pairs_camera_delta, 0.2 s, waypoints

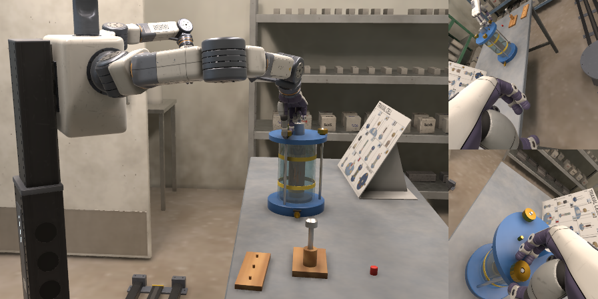R 181 -51 1642, 0 98 22, 26 -21 94, 34, tips 15 22 124, 24 71 125, 6 71 125, -10 40 66, -21 39 59. L -149 -281 2272, 0 97 23, -37 -21 90, 39, tips 15 -20 125, 23 -73 125, 7 -74 125, -10 -40 66, -21 -39 59. Base. Camera 577, 0 -97 -23

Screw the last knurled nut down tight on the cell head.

R: position x=+0 y=+0 z=+0 rotation rx=+0.1 ry=-23.9 rz=-5.6 grip=-1 thumb thumb_x=+0 thumb_y=+0 thumb_z=+0 index index_x=+0 index_y=+0 index_z=+0 middle middle_x=+0 middle_y=+0 middle_z=+0 ring ring_x=+0 ring_y=+0 ring_z=-1 little little_x=+0 little_y=+0 little_z=+0 | L: position x=+0 y=+0 z=+1 grip=-1 thumb thumb_x=+0 thumb_y=+0 thumb_z=+0 index index_x=+0 index_y=+0 index_z=+0 middle middle_x=+0 middle_y=+0 middle_z=+0 ring ring_x=+0 ring_y=+0 ring_z=+0 little little_x=+0 little_y=+0 little_z=-1
